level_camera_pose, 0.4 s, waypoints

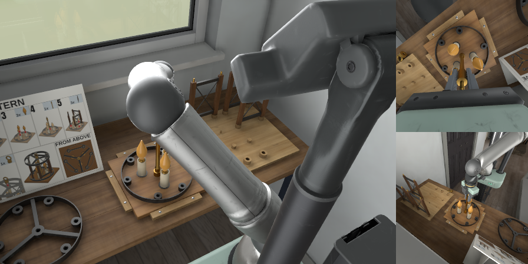R -50 764 815, 0 100 0, -100 0 -9, 20. Camera 1719, 6 67 74, 100 -10 0
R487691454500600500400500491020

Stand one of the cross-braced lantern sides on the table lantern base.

R487690454500600500400500491034
